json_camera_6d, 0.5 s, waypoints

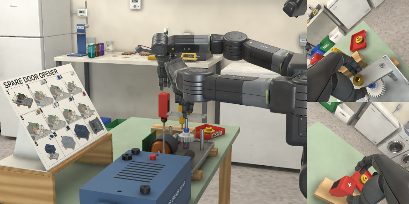R 49 -72 1999, 0 97 22, 34 -21 92, 59, tips 15 10 124, 24 83 125, 6 83 125, -10 40 66, -21 39 59. L 133 45 1805, 0 98 22, -34 21 -92, 34, tips 14 -22 124, 23 -71 125, 6 -71 125, -10 -43 56, -22 -42 51. Base. Camera 630, 0 -98 -22
{"right": {"position": [0.049, -0.072, 1.999], "rotation": [-0.939, -0.075, 0.335, 0.343, -0.210, 0.916], "gripper": 0.059, "thumb": [0.015, 0.010, 0.124], "index": [0.024, 0.083, 0.125], "middle": [0.006, 0.083, 0.125], "ring": [-0.010, 0.040, 0.066], "little": [-0.021, 0.039, 0.059]}, "left": {"position": [0.133, 0.045, 1.805], "rotation": [0.941, 0.073, -0.330, -0.338, 0.210, -0.918], "gripper": 0.034, "thumb": [0.014, -0.022, 0.124], "index": [0.023, -0.071, 0.125], "middle": [0.006, -0.071, 0.125], "ring": [-0.010, -0.043, 0.056], "little": [-0.022, -0.042, 0.051]}, "base": [0.000, 0.000, 0.000]}

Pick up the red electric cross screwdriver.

{"right": {"position": [0.048, -0.042, 2.005], "rotation": [-0.940, -0.075, 0.333, 0.342, -0.212, 0.916], "gripper": 0.058, "thumb": [0.015, 0.010, 0.124], "index": [0.024, 0.083, 0.125], "middle": [0.006, 0.083, 0.125], "ring": [-0.010, 0.040, 0.066], "little": [-0.021, 0.039, 0.059]}, "left": {"position": [0.133, 0.050, 1.805], "rotation": [0.941, 0.072, -0.330, -0.338, 0.211, -0.917], "gripper": 0.019, "thumb": [0.017, -0.056, 0.112], "index": [0.022, -0.053, 0.120], "middle": [0.005, -0.053, 0.118], "ring": [-0.010, -0.042, 0.056], "little": [-0.022, -0.041, 0.052]}, "base": [0.000, 0.000, 0.000]}
